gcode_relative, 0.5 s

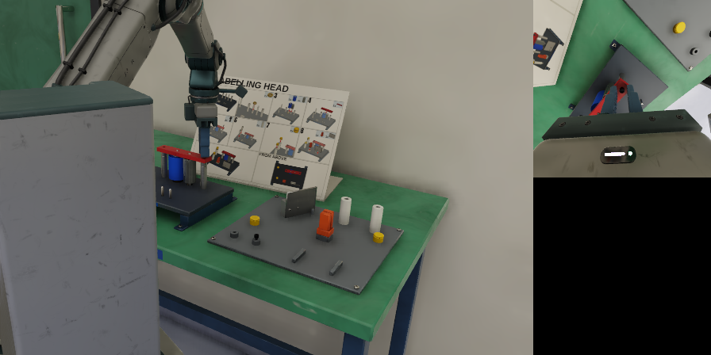R 389 -475 131, 0 -1 -100, -91 41 0, 18. Base. Camera -563 118 497, 72 -60 -36, -62 -78 5

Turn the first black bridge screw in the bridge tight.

G91 G1 X0.6 Y0.7 Z-0.2 A0.0 B0.0 C-2.1 S0.0
